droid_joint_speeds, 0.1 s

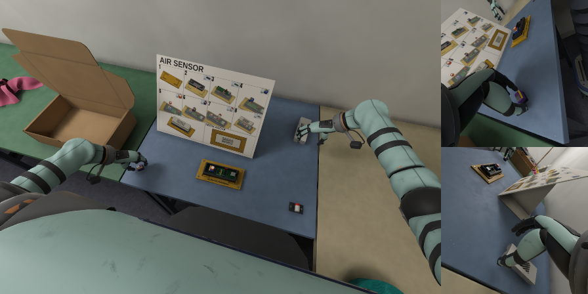R joints 42 29 -31 53 105 -85 -52, 520 -192 77, 0 0 -100, 12 99 0, 59, tips 13 4 105, 20 76 106, 5 76 105. L joints -20 53 -6 96 105 -54 -54, 268 400 20, 3 -4 -100, -65 76 -5, 21, tips 13 -16 104, 13 -62 105, 5 -37 62. Torso joints 416. Base. Head 16 59. Camera 60 20 682, 49 14 -86, 28 -96 0

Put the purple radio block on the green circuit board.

[0.00, 0.00, 0.00, 0.00, 0.00, 0.00, 0.00, 0.26, 0.000, 0.000, 0.000, 0.000, 0.000, 0.000, 0.000, 0.000, 0.000, 0.00, 0.00, 0.00, 0.00, 0.00, 0.00, 0.00, 0.83, 0.000, 0.000, 0.000, 0.000, 0.000, 0.000, 0.000, 0.000, 0.000, 0.000, 0.000, 0.000, 0.00, 0.00, 0.00]
